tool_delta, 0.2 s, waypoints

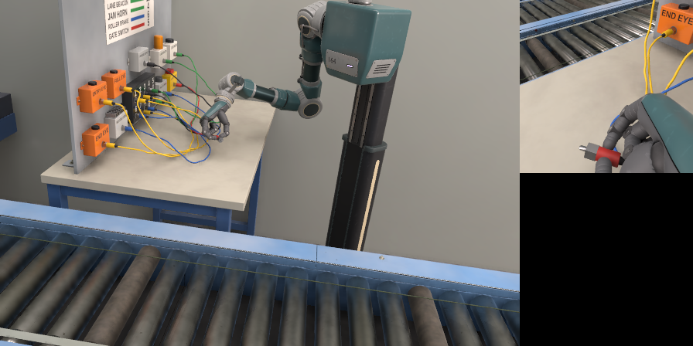R -87 571 1416, 31 80 -52, -87 2 -49, 3, tips 18 33 107, 19 57 109, 7 45 63, -10 43 56, -22 42 51. Base. Camera 1486, 4 43 90, 100 -9 0

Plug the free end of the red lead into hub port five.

R525458445489513521497t503527481i506475479m500500500r500500500l501499500 B500501501
